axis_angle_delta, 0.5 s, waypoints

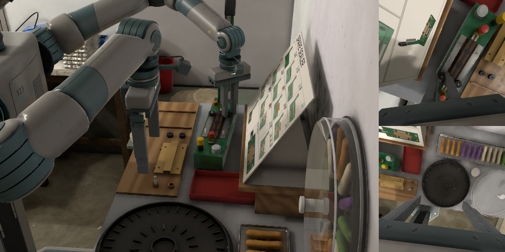R 496 -232 292, 0 0 -100, 0 -100 0, 128. L 658 291 85, 0 0 -100, -87 -50 0, 20. Base. Camera 689 -1047 870, -10 84 -53, 99 10 -3

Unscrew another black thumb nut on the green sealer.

right position: 0.0 0.0 0.0
left position: 0.0 -0.1 -0.1; rotation: 0.00 -0.04 -1.00 6.7; gripper: 3.0
